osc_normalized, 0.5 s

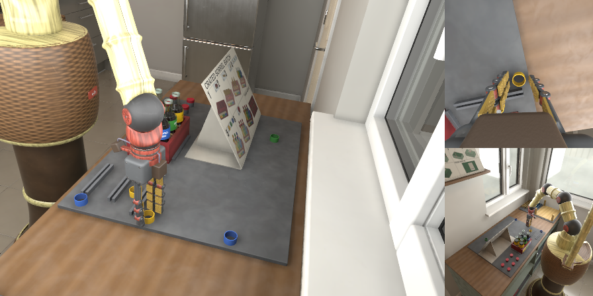R 529 -413 41, 1 1 -100, -29 -96 -1, 48. Base. Camera 747 -1034 649, -7 84 -53, 99 14 9

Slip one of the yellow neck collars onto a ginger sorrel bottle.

[-0.005, -0.002, -0.024, 0.000, 0.000, 0.000, 0.62, 0.000, 0.000, 0.000]
